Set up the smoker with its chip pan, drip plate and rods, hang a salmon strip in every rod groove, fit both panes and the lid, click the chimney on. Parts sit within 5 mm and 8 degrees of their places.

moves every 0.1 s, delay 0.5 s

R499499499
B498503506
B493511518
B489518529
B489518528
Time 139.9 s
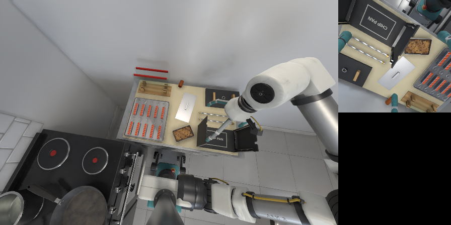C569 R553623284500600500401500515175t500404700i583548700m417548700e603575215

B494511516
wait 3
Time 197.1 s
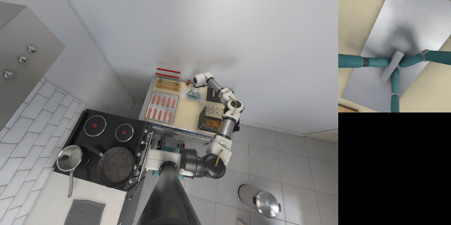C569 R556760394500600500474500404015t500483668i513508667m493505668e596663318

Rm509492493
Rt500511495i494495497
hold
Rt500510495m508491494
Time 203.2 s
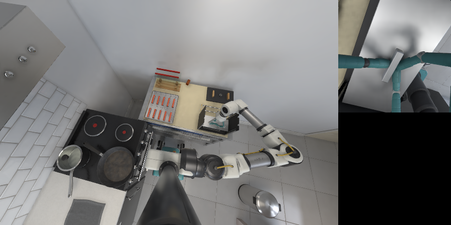C569 R594745316498599489471489405007t500485666i507505666m497505667e640652250

Rt500496500i503501500m496501500
Rt500496501
Rt500496501m498501500
hold
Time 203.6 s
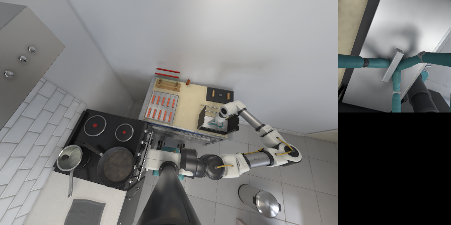C569 R595749317498599490471490405010t500484666i508506666m497506668e640652251

hold
hold
Rt500498502
R499497500
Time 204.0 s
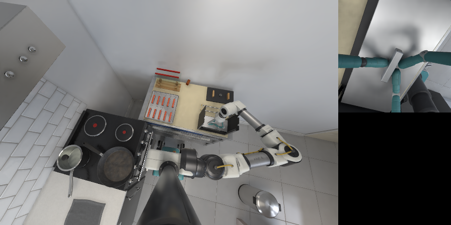C569 R595749316498599490471490405016t500481666i511507666m493507668e640652251

R499488500
R500481503t500495502i504502501m495502500
R502478511501500500500t500498501m491503500
R504481523502499499500t500501500i504502501m492502500
R508489538504498499500t500504500
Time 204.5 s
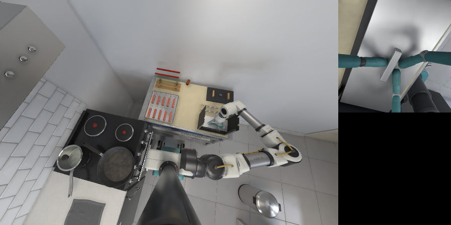C569 R595749317498599490471490405017t500479666i512507666m493508668e640652251

R511495550505497499500t500504500e495495529
R513499559506497499500t500503500
R514504560506496498500
R512513553506497498500
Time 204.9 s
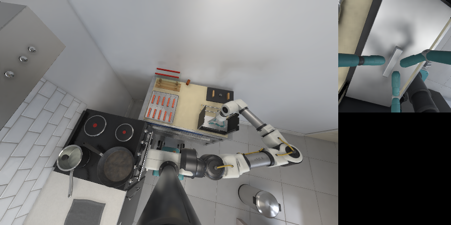C569 R595744318498600490471490405026t500476668i515509667m486510668e640652250

R509522541505497499500
R505526525
R503525512
hold
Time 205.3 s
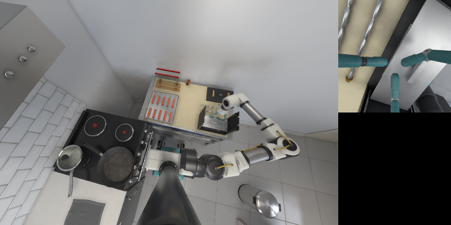C569 R599743334499600495474495404026t500480668i516510667m484510668e639650258

R500509501
R499502500
hold
hold
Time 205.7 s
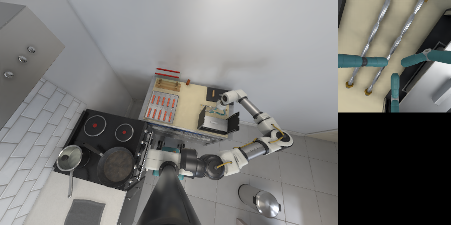C569 R602749346500600499477499403025t500481668i516510667m484510668e636651268

R498506499
R498513499
R498518499
R498517499
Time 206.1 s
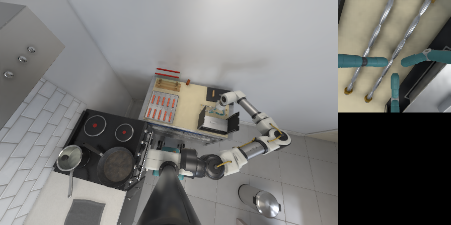C569 R603753347500600500477500403025t500481668i516510667m484510668e636653269

R498515499
R498513499501500499500
R499509499
hold
hold
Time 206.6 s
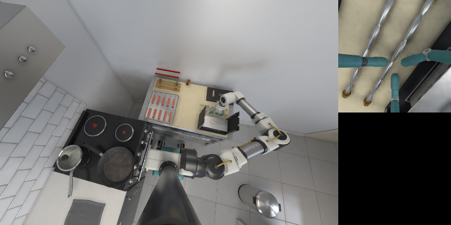C569 R602756347500600500477500403025t500481668i516510667m484510668e635654270

Rt500503500i498499501m502498500
Rt500505500i496498500m504497500
Ri496497500m504497500
Rt500505500i496497500m504497500
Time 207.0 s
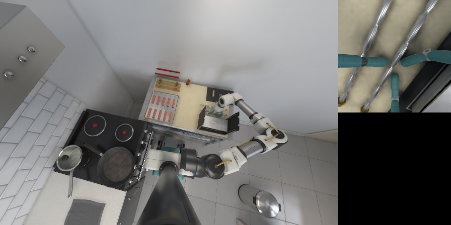C569 R602761347500600500477500403025t500481668i516510667m484510668e635656271

Rt500504500i496497500m504497500
Rt500504501i496498500m504497500
Rt500499501i496497500m505497500
Rt500499500i495497499m505497499
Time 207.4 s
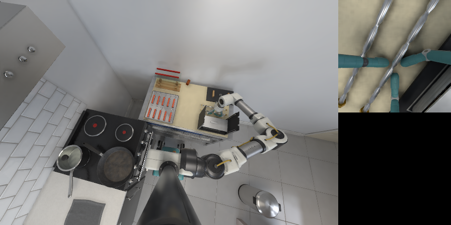C569 R602761348501600501477501403021t500484667i514509668m486509668e635656271

Ri495497499m505497499
Rt500501500i499499499m501499499
Rt500504499i498498498m503498498
Rt500506497i496497496m505497496
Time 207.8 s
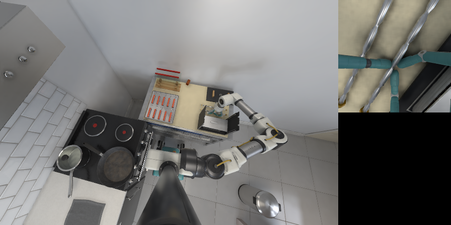C569 R602761348501600501477501403011t500488667i510506668m490506668e635656271

hold
hold
Rt500505498i496497498
hold
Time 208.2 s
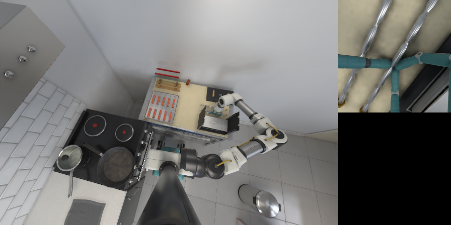C569 R602761348501600501477501403006t500487667i506504668m494504668e635656271

hold
R499493499
R499486499
R498476499
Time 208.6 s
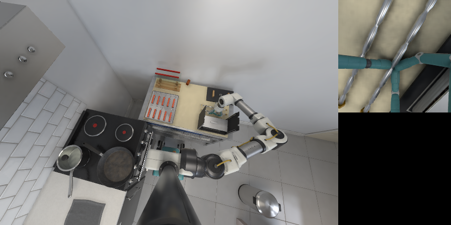C569 R602761348501600501477501403004t500488666i505504666m495504666e635656271

R498466500e503488493
R498454499e503486492
R499443499e503482492
R498433499
R499427499
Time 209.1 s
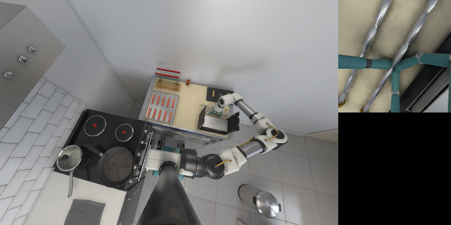C569 R602760347501600500477501403003t500488667i505504666m495504666e635656270

R499424499
R498423498
R497423493
R495426484
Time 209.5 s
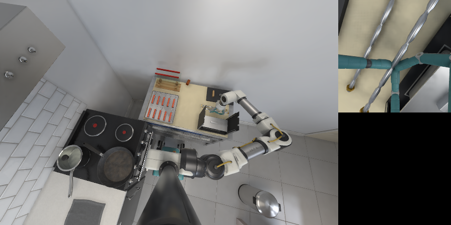C569 R602748347501600501477501403003t500488667i505504666m495504666e636652268

R492434470e505485477
R488446455
R485465442499500500500
R483482433
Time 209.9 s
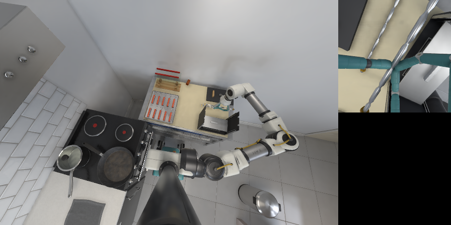C569 R602726348501600501477501403003t500488667i505504666m495504666e637646265

R483497430
R483504433
R485507443
R488506456
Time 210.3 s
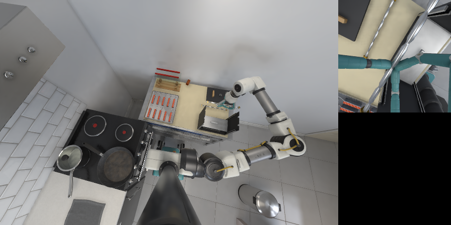C569 R601705341501600501477501403003t500488667i505504666m495504666e638641260

R492504473
hold
hold
hold
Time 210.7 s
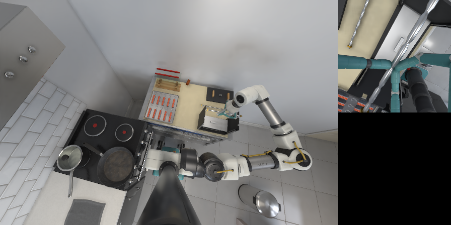C569 R596702320501600501477501403003t500488667i505504666m495504666e641644245

hold
R499504499
R499510499500501501500
R499515499
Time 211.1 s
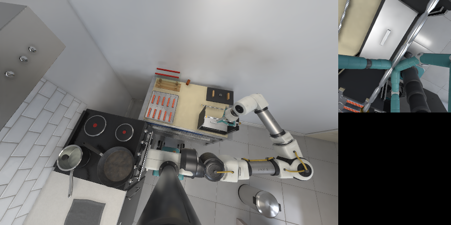C569 R593704310501600501477501403003t500488667i505504666m495504666e641647237

R499516499
R499516499
R498515500
R498511500t500502499i500499499m500499499
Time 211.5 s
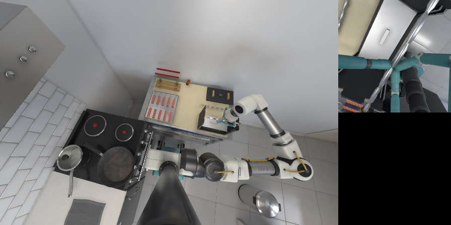C569 R593705309500600500477500403003t500488667i505504666m495504666e641647237

R498507499t500497500i506502500m494502500
Rt500494501i510505501m489505501
Rt500494501i511505502m489505501
hold
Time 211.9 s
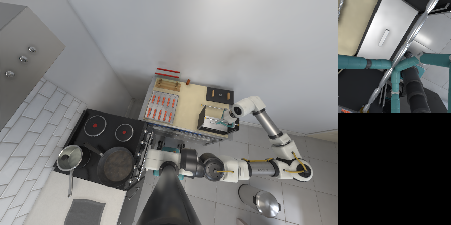C569 R593710309499600500476500403003t500488667i505504666m495504666e641648236

Ri502501500m498501500
hold
hold
R499488499
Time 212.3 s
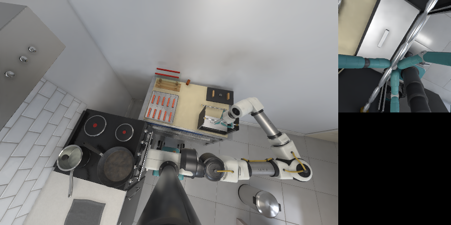C569 R593713309499600500476500403017t500484667i512507667m488507667e641649236

R499479501
R501477508
R502482517t500499500i501500500
R506496530
R509508542e498493529
R511522551e497493534
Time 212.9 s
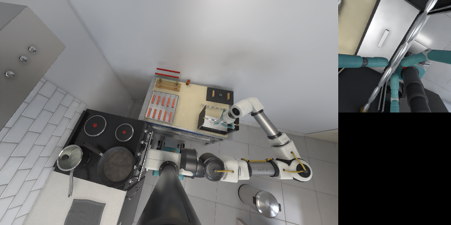C569 R593712309499600500476500403025t500481668i516509667m484510667e641649235

R512532555501500499500
R512539555501499499500
R512544554
R512546553
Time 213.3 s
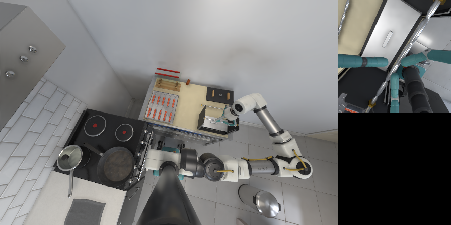C569 R594707314499600500476500403026t500481668i517509667m484510667e641647240

R512547553
R512548552e489508541
R511549550
R509551543
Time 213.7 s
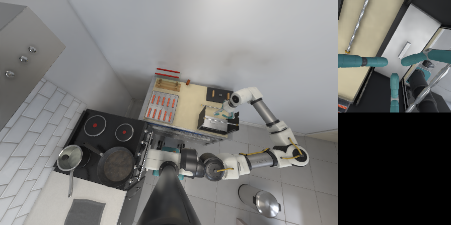C569 R598715330499600500476499403026t500481668i517509667m484510667e640645252

R507552534
R504546522
R502537511
R500523504
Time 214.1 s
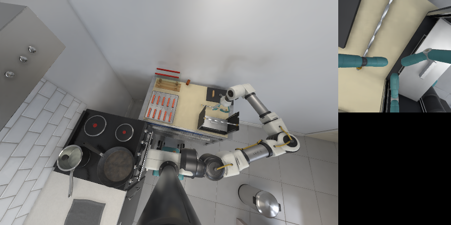C569 R602730347499600499477499403026t500481668i517509667m484510667e637647266

hold
hold
R499500499
hold
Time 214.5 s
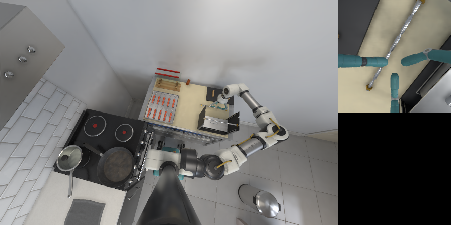C569 R605746358500600499477499403026t500481668i517509667m484510667e633651277

R499499499
hold
hold
R498506499500499499500
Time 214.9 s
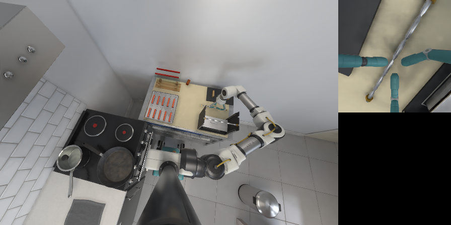C569 R605752360500600500477500403026t500481668i517509667m484510667e632653278

R497514498
R497518498
R498518498
R499515499
R499514499
R499509499
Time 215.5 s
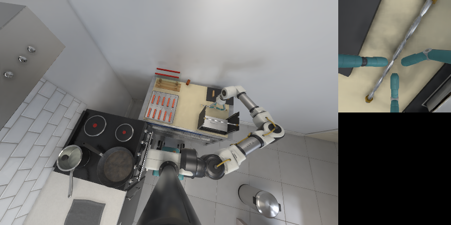C569 R605753360500600500477500403026t500481668i517509667m484510667e632653278

hold
hold
Rt500503500i498499500m502499500
Rt500505500i496498500m504497500
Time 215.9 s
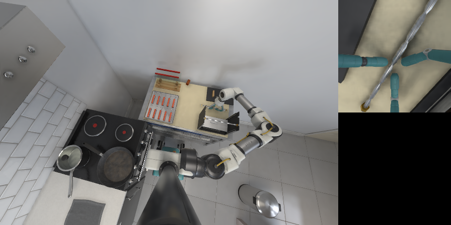C569 R605759360501600500478500403026t500481668i517509667m484510667e631656280

Rt500505500i496498500
Rt500505500i496498500m504498500
Rt500505500i496498500m504498500
Rt500505500i496498500m504498500
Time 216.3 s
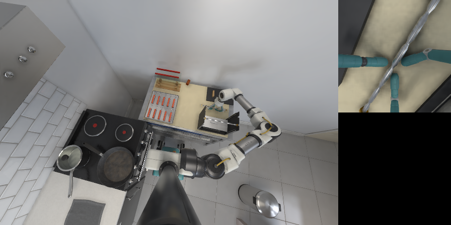C569 R605761360501600500478501403026t500481667i517509667m484510667e631657280

Rt500499500i496498500m504497500
Ri496497500m504497500
Ri496497500m505497500
Ri496497500m505497500
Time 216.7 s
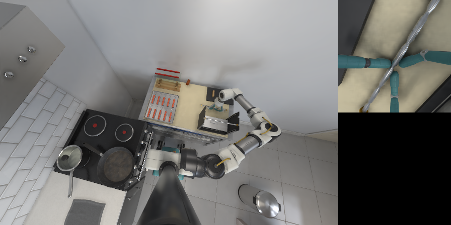C569 R605761360501600500478500403014t500487667i512507667m488507667e631657280

Ri495497500m500500499
Ri499499499m501499499
Rt500503498i497498497m503497497
Rt500505498i496497496m507496496
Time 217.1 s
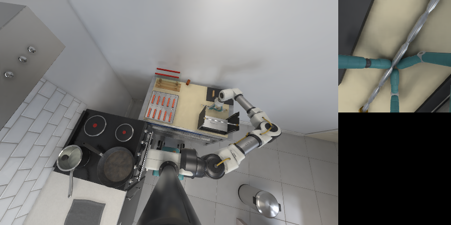C569 R605761360501600500478500403009t500487667i508505668m492505668e631657280

hold
R499499499i495497497
Rt500504498
hold
hold
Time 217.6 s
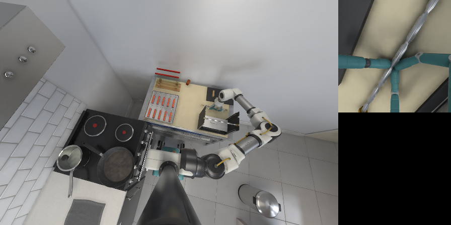C569 R605761360501600500478500403005t500487666i505504667m494504667e631657280

R499493499
R499486499
R498477499e502490497
R498468498
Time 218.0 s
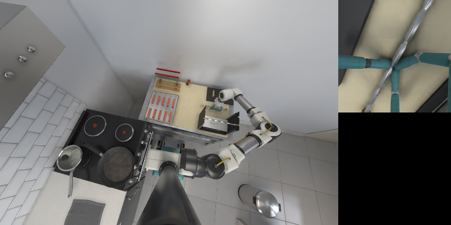C569 R605761360501600500478500403004t500487666i506503667m495504667e631657280

R497457494
R497447490
R495438484
R494432480
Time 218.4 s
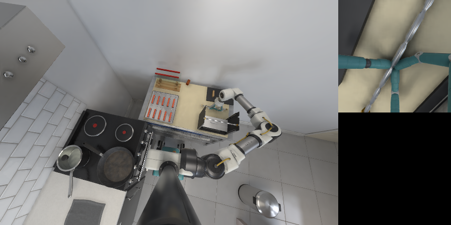C569 R605759359501600500478500403004t500487666i506503667m495504667e631656280

R494429478
R494428477
R493429475e507481476
R492430473e506481477
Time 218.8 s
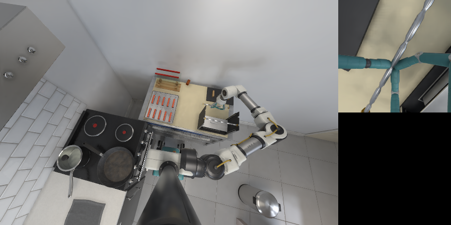C569 R605747358501600501478501403004t500487666i506503667m495504667e633652277

R491435466
R489442458
R487458450
R486475446
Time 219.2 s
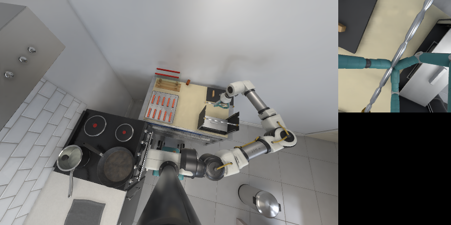C569 R603726352501600501478501403004t500487666i506503667m495504667e635646269

R488491451
R490500461
R493503475
hold
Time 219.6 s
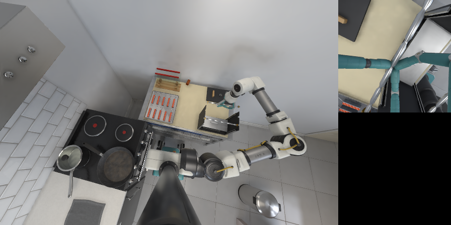C569 R601706341501600501478501403004t500487666i506503667m495504667e637641261

hold
hold
hold
hold
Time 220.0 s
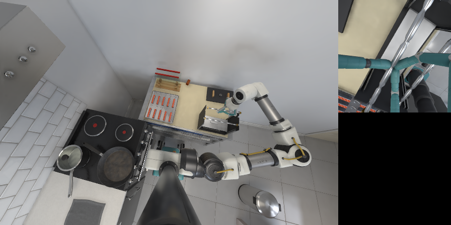C569 R597703327501600501478501403004t500487666i506503667m495504667e640642251

hold
hold
R498499499
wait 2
R498504499500503500500
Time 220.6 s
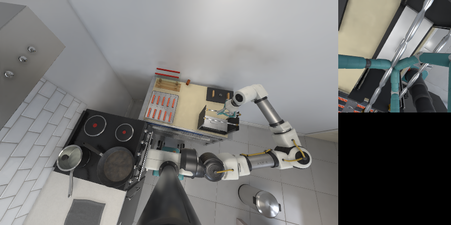C569 R597704325501600500478500403004t500487666i506503667m495504667e640643249

R498510499500506500500
R499515499
R499516499
R499516499
R498515499m505496497
R498511499t500501499i499499498m501498498
R498506499t500497500i505503499m494502499
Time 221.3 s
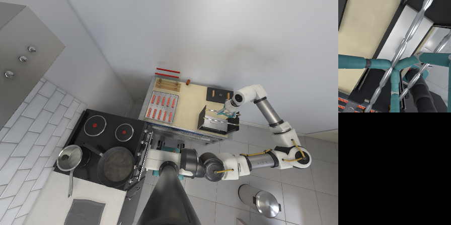C569 R597705325501600500475500403004t500487666i506503667m495504667e640643249

Rt500495501i510506500m490505500
R499500499t500495501i510506501m489506501
hold
Rt500499500m498501500
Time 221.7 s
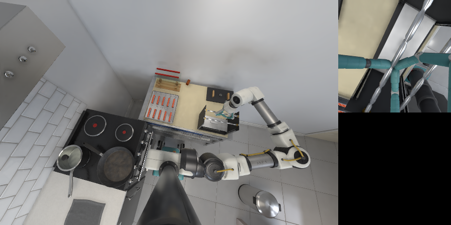C569 R597711325500600500473500404004t500487666i506503667m495504667e640645249

hold
hold
R498488499
R498476499
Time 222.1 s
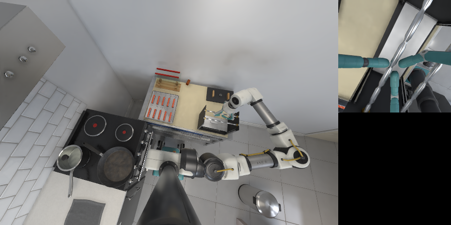C569 R597713325501600500473500404020t500483667i514508667m486508667e640645249

R498461499
R498453499
R498454499e499488501
R499462499
R499475499
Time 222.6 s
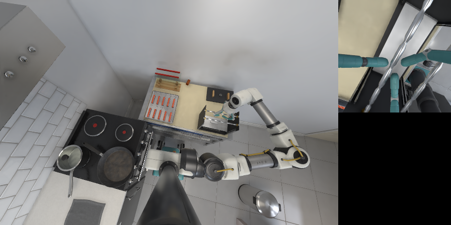C569 R597712325501600500473500404025t500481667i516509667m484509667e640645248

R499486499
hold
hold
hold
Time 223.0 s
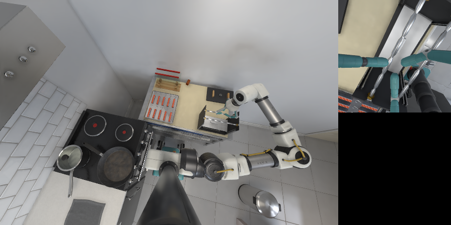C569 R597700325500600500473500404025t500481667i516509667m484509667e640642250

hold
Rt500500501i500500501m500500501
Rt500491511i507504511m493504511
Rt500467527i527516527m473516527
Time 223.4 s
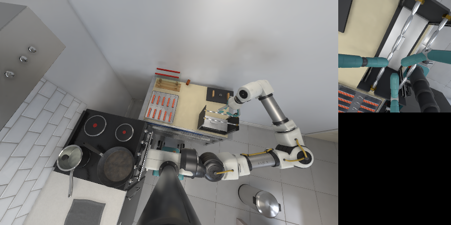C569 R597694325500600500473500404025t500481667i516509667m484509667e640640250

Rt500441530i551529530m449529530
Rt500441518i556532518m444532518
Rt500464505m463521505
Rt500482499i516509499m484510499
hold
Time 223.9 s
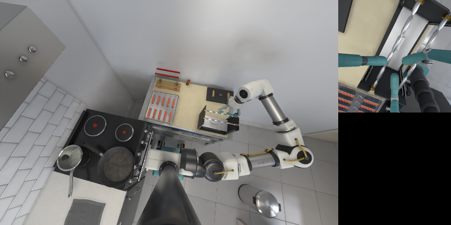C569 R597694325500600500473500404036t500475675i521512675m479512675e640640250

Ri501501500m499501500
R497499500500501500500t500503500i497499500m503498500
R489499506500503500500t500510500i492496500m508495500
R479499514500506500500t500512500i490494500m510494500
